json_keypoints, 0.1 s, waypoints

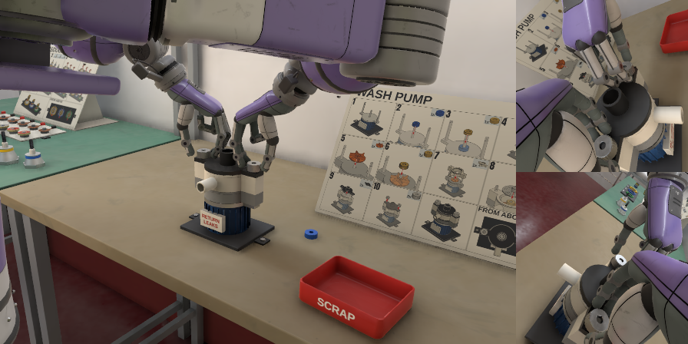R 469 -61 157, -1 0 -100, -3 100 0, 30, tips 15 23 124, 23 68 126, 6 68 125, -10 42 57. L 467 64 155, -1 1 -100, -62 78 2, 31, tips 15 -24 124, 24 -71 126, 6 -69 125, -10 -42 61. Base. Camera -167 -525 416, 77 55 -33, 59 -81 3
{"right": {"points": [469.7, -61.1, 276.7, 469.8, -86.2, 156.7, 468.1, -36.4, 156.7], "thumb": [15.1, 23.4, 124.3], "index": [23.5, 67.9, 125.6], "middle": [5.8, 68.5, 124.9], "ring": [-10.0, 42.3, 57.1]}, "left": {"points": [468.3, 62.7, 275.0, 451.3, 84.2, 155.5, 483.0, 44.4, 154.6], "thumb": [15.0, -24.2, 124.3], "index": [24.0, -70.8, 125.6], "middle": [5.9, -69.3, 125.2], "ring": [-10.1, -41.9, 60.8]}, "base": [0.0, 0.0, 0.000]}

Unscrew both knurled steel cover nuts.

{"right": {"points": [468.7, -61.2, 277.1, 458.8, -83.9, 157.1, 478.8, -38.2, 157.1], "thumb": [15.3, 23.6, 124.3], "index": [23.4, 68.6, 125.6], "ring": [-10.0, 41.0, 63.2]}, "left": {"points": [469.2, 63.4, 276.1, 463.1, 89.0, 156.3, 474.3, 39.2, 156.0], "thumb": [15.2, -24.9, 124.3], "index": [23.5, -69.8, 125.6], "middle": [5.9, -68.9, 125.1], "ring": [-10.1, -41.0, 64.4]}, "base": [0.5, -0.4, 0.000]}
